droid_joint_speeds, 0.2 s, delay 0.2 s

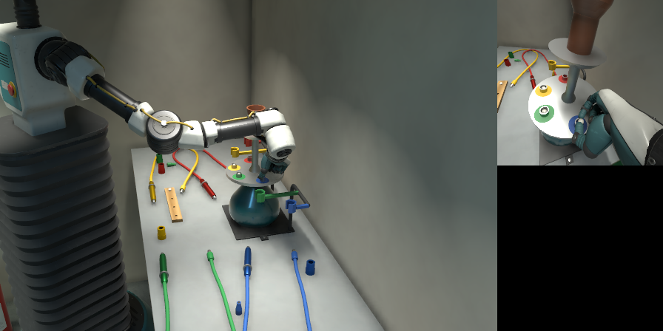R joints 26 57 56 90 -86 -44, 415 -548 203, -15 34 -93, 92 40 0, 1, tips 17 34 106, 19 56 108, 7 44 65, -10 42 57, -22 41 53. Torso joints 432. Base. Camera -594 -1489 922, 64 63 -44, 71 -71 1

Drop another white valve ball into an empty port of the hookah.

[0.00, 0.00, -0.01, 0.00, 0.00, -0.01, 1.00, 0.000, 0.000, 0.000, 0.000, 0.000, 0.000, 0.000, 0.000, 0.000, 0.000, 0.000, 0.000, 0.000, 0.000, 0.000, 0.000, 0.000, 0.000, 0.00]
